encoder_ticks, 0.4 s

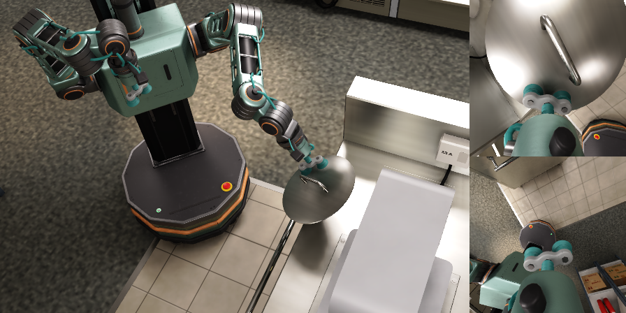R joints 158 0 31 64 -60 -101 -126, 457 -33 1194, 1 5 -100, 58 -82 -3, 40. L joints 135 9 25 64 61 -32 116, 703 336 987, 36 37 -86, -24 -85 -47, 0. Torso joints 484. Camera 1449 25 2141, -60 9 -80, 31 94 -13
3843,2046,2406,2771,1365,903,612,40,3588,2147,2336,2780,2746,1689,3366,0,484

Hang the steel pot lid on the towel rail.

3844,2047,2405,2772,1363,904,612,40,3600,2064,2298,2884,2715,1869,3308,0,484
